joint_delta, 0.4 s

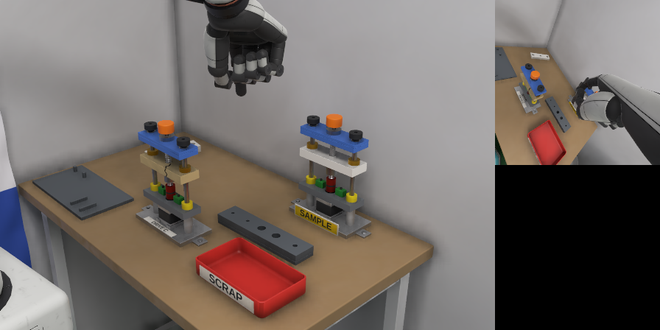R joints 26 -7 116 19 59 -83, 526 -106 315, -1 -1 -100, 92 39 -2, 0, tips 46 111 134, 41 156 172, 7 57 91, -14 53 83, -31 53 78. Torso joints 531. Base. Camera -166 -754 651, 67 61 -42, 66 -75 -1

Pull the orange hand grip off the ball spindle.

R385582491573421469500t500500500i500500500m500500500r499500500l500500500 B500500500
